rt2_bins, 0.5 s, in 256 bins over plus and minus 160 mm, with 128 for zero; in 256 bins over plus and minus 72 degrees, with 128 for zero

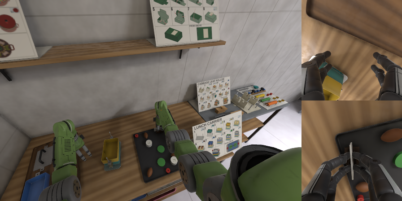R 636 -284 894, 0 0 -100, -98 21 0, 0, tips 18 -7 147, 18 7 147, -18 8 147, -18 -6 146. L 594 283 951, 0 0 -100, 86 52 0, 105, tips 18 61 147, 18 -60 147, -18 -61 147, -18 61 147. Base. Camera 117 -28 1689, 72 -25 -65, -32 -95 0

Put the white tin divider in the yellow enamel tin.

0 126 128 128 129 128 146 255 128 128 128 128 128 128 128 128 128 128 128 128 128 128 128 128 128 128 42 128 128 128 128 128 128 128 128 128 128 128 128 128 128 128
